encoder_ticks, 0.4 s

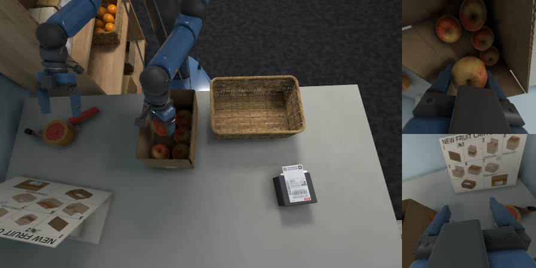R joints 7 -12 123 -1 -56 1, 532 -276 265, 81 -12 -57, -14 -99 0, 94. L joints -20 18 89 2 -94 156, 557 39 179, 19 -10 -98, 68 73 6, 73. Torso joints 790. Base. Camera 817 190 879, -30 -2 -95, 3 100 -3
2129,1917,3447,2037,1407,2057,94,1826,2250,3061,2069,973,3827,73,790,0,0,2048

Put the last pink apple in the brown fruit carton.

2130,1916,3448,2037,1408,2056,94,1812,2338,2744,2092,1079,3833,70,790,0,0,2048
